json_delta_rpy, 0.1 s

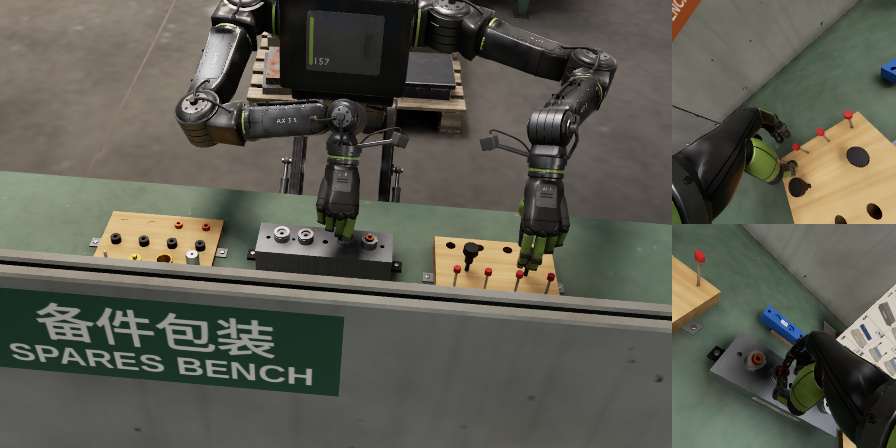R 504 44 880, 0 -1 -100, 100 1 0, 3, tips 18 33 106, 18 59 108, 6 43 66, -10 40 60, -20 38 55. L 570 364 939, 0 0 -100, -100 -1 0, 37, tips 15 -21 124, 24 -73 125, 6 -72 125, -10 -40 66, -21 -39 59. Base. Camera 1545 74 1869, -73 -3 -68, -8 100 4

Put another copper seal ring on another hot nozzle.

{"right": {"position": {"x": 0.1, "y": -0.7, "z": 0.0}, "grip": 0.00}}
